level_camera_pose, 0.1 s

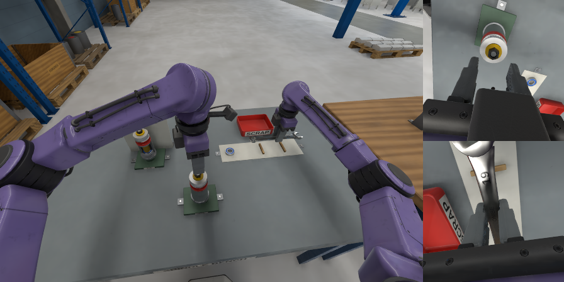R 284 512 520, 0 100 0, 12 0 -99, 19. L -39 362 275, 0 100 0, -23 0 97, 44. Base. Head -7 46. Camera 589, 0 72 70, 100 0 0
R571628380500600500512500401019 L490591319500600500477500597044 B500500500 E500500

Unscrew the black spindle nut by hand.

R571631380500600500512500401000 L490593319500600500477500597038
